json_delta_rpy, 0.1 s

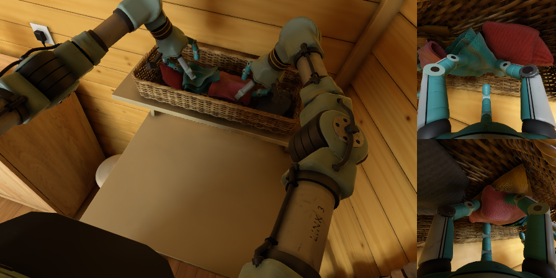R 722 -156 381, 21 36 -91, -7 93 35, 58, tips 0 -22 146, 38 22 147, -38 23 147. L 740 48 395, 33 -35 -88, -8 91 -40, 61, tips 0 26 147, 39 -23 147, -39 -23 147. Base. Camera 118 -174 874, 60 13 -79, 29 -95 7

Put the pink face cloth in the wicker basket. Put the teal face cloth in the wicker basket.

{"right": {"position": {"x": 0.0, "y": 0.0, "z": 3.0}, "grip": 0.54, "thumb": {"thumb_x": 0.0, "thumb_y": -9.0, "thumb_z": 0.0}, "index": {"index_x": 7.0, "index_y": 4.0, "index_z": 0.0}, "middle": {"middle_x": -7.0, "middle_y": 4.0, "middle_z": 0.0}}, "left": {"position": {"x": 0.0, "y": 0.0, "z": 4.0}, "grip": 0.55, "thumb": {"thumb_x": 0.0, "thumb_y": 9.0, "thumb_z": 0.0}, "index": {"index_x": 8.0, "index_y": -4.0, "index_z": 0.0}, "middle": {"middle_x": -8.0, "middle_y": -5.0, "middle_z": 0.0}}}
